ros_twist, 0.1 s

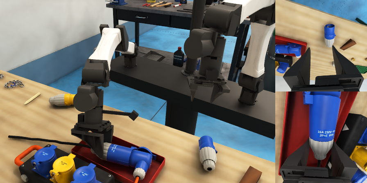R 594 3 35, 35 19 -92, 87 28 39, 53. L 356 207 186, 20 6 -98, -46 89 -4, 56. Camera 979 402 578, -70 -50 -51, -58 81 0

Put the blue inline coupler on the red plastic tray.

right_twist: {linear: {x: 0.001, y: 0.000, z: -0.005}, angular: {x: 0.05, y: 0.00, z: 0.00}}
right_gripper: {position: 0.043}
left_twist: {linear: {x: 0.000, y: 0.000, z: 0.000}, angular: {x: 0.00, y: 0.00, z: 0.00}}
left_gripper: {position: 0.056}
